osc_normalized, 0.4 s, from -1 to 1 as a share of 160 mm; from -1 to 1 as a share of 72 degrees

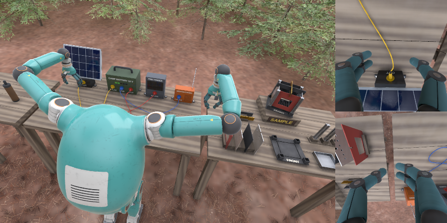R 358 -513 249, 1 0 -100, 1 100 0, 20, tips 0 -19 145, 12 18 147, -12 18 147. L 530 470 120, 0 0 -100, 3 100 0, 84, tips 0 51 144, 12 -50 146, -12 -50 146. Base. Camera -497 -318 950, 73 5 -68, 14 -99 8

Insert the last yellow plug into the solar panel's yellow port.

[0.000, 0.000, 0.000, 0.000, 0.000, 0.000, 0.68, 0.000, 0.000, 0.000, 0.000, 0.000, 0.000, 0.000, 0.000, 0.000, -0.068, -0.001, 0.040, 0.000, 0.000, 0.000, -1.00, 0.000, 0.084, 0.002, 0.000, -0.090, 0.003, 0.000, -0.089, 0.005, 0.000, 0.000, 0.000]
